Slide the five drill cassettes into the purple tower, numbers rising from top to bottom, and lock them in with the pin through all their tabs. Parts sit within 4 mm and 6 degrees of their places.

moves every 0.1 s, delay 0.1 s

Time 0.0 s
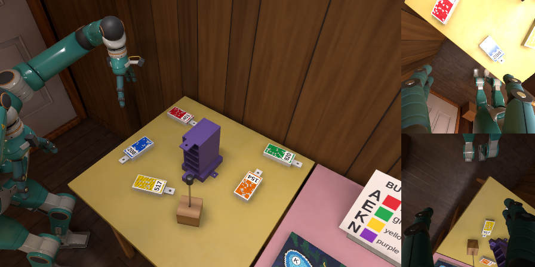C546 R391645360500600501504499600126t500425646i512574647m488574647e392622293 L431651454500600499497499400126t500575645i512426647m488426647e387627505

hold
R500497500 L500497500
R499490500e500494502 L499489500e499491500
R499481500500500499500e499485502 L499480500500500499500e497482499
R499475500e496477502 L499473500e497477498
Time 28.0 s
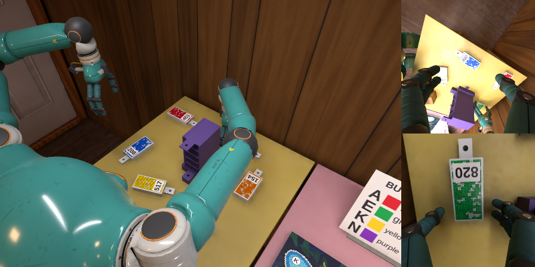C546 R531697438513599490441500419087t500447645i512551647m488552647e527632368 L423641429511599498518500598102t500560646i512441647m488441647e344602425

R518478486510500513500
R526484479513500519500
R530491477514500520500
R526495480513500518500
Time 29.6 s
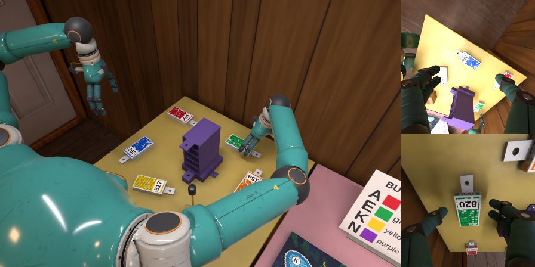C546 R546694427475595518441500419075t500453645i512544647m488545647e552638342 L423641429511599498518500598102t500560646i512441647m488441647e344602425

R500514500t500503500i500495500m500495500e499503501
R500510500t500504500i500495500m500495500
R499508499i500495500m500495500
R500503500t500505500i500495500m500495500
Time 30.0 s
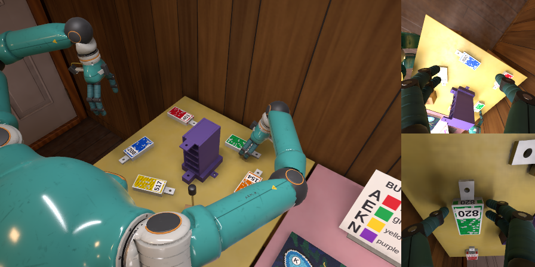C546 R546699427475595518441500419067t500456645i512540647m488540647e551639342 L423641429511599498518500598102t500560646i512441647m488441647e344602425

Rt500505500i500495500m500495500
Rt500505500i500495500m500495500
Rt500505500i500495500m500495500
Rt500505500i500495500m500495500
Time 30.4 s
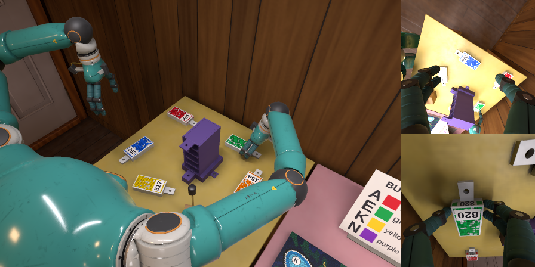C546 R546699427475595518441500419056t500461645i512534647m488534647e551639342 L423641429511599498518500598102t500560646i512441647m488441647e344602425

Rt500501500i500495500m500495500
Rt500506499i500496499m500496499
Rt500517496i500488497m500488497
Rt500528492i500481495m500481495
R500499500t500530491i500479494m500479494
R500493500t500530491i500477494m500478494
R501485500500502500500
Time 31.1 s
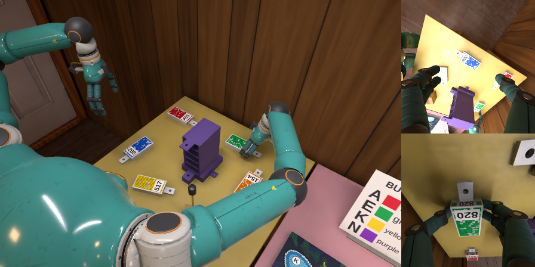C546 R546699427475595518441500419050t500464645i512531646m488531646e551639342 L423641429511599498518500598102t500560646i512441647m488441647e344602425

R505475496500508500500
R510468491500514500500
R515470486500520500500
R517478485500523500500
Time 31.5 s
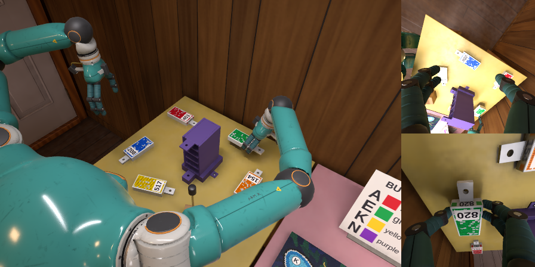C546 R549688425478595522430500429050t500465645i512531647m488531646e556633336 L423641429511599498518500598102t500560646i512441647m488441647e344602425

R514486488500519500500
R508492493500512500500
R503497497500506500500
hold
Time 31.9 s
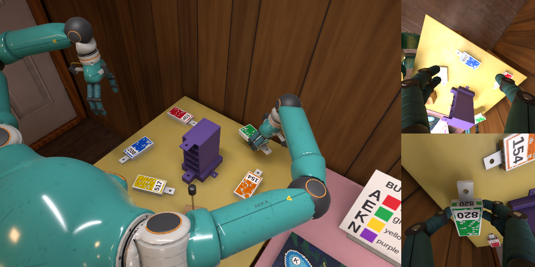C546 R554683421484595527415500447050t500465645i512531647m488531646e559631330 L423641429511599498518500598102t500560646i512441647m488441647e344602425

hold
B499500500
B491503498
R500499500 B479508495
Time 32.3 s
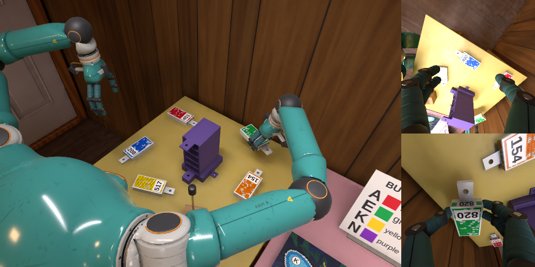C546 R554683420484595527414500449050t500465645i512531647m488531646e558631329 L423641428510599498518500598102t500560646i512441647m488441647e343602424

R498497498500500500500 B470511493
B471510494
B482506497
hold
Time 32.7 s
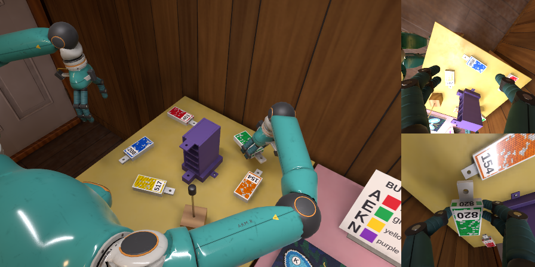C546 R546681408485595527413501450050t500465645i512531647m488531646e549631319 L414640419511599498520499598102t500560646i512441647m488441647e336602418

hold
hold
R499499499
hold
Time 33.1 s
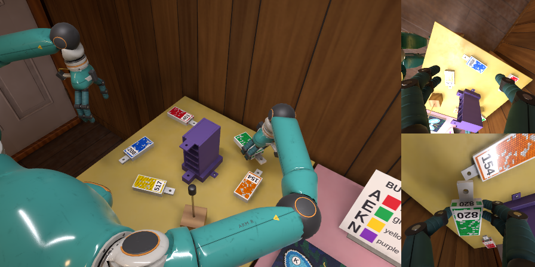C546 R547682410484595527413500450050t500465645i512531647m488531646e550631319 L416641420510599498520500598102t500560646i512441647m488441647e337602418

hold
hold
R495499497498504499500
R489496492495509498500
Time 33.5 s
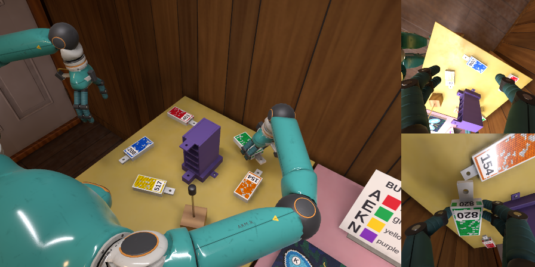C546 R547683410485595527413500451050t500465645i512531647m488531646e550631319 L416641420510599498520500598102t500560646i512441647m488441647e337602418

R482490484490515496500
R476486476485522494500
R472482469481527494500
R470479465479529496500
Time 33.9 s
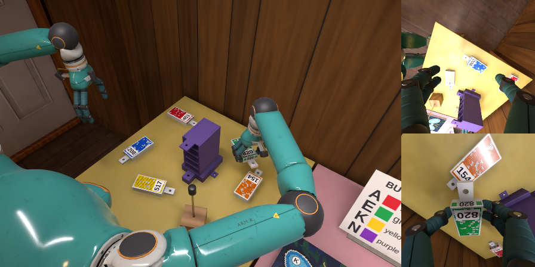C546 R537677399498600509402500480050t500465645i512531647m488531646e550626320 L416641420510599498520500598102t500560646i512441647m488441647e337602418

R469477465478529499500
R468476466478529501500e495481512
R466474467479530503500e495471509
R464473469482529505500e497468501
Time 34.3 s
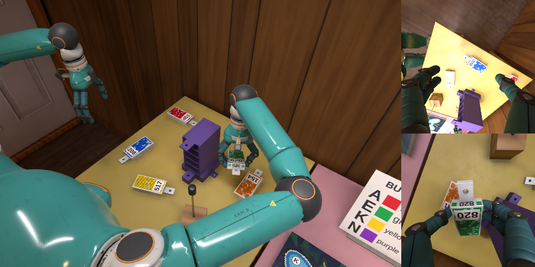C546 R523667383495598479403500523050t500465645i512531647m488531646e548617324 L416641420510599498520500598102t500560646i512441647m488441647e337602418

R462473473485528506500e498472497
R459475477488528507500e499481496
R455475483492526506500
R452478487495524504500
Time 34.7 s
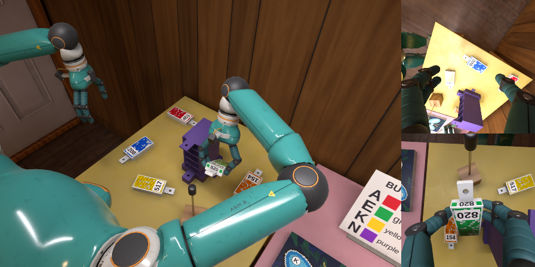C546 R506656373477592468419500559050t500465645i512531647m488531646e548608322 L416641420511599498520500598102t500560646i512441647m488441647e336602418

R449485491500520501500
R448495495504515497500
R453511499509508491500
R460525502513501487500
